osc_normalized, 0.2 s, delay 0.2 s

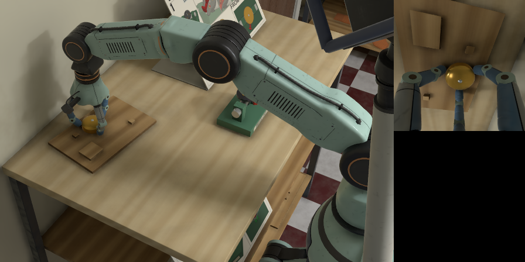R 647 8 24, 1 0 -100, 83 -55 1, 60, tips 0 -37 147, 33 20 146, -32 18 147. Base. Camera 2 884 1031, 27 -67 -70, -92 -40 3

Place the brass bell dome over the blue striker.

[0.000, 0.000, 0.000, 0.000, 0.000, 0.000, 0.47, 0.000, 0.077, -0.029, -0.108, -0.061, -0.042, 0.102, -0.058, -0.042, 0.000, 0.000, 0.000]
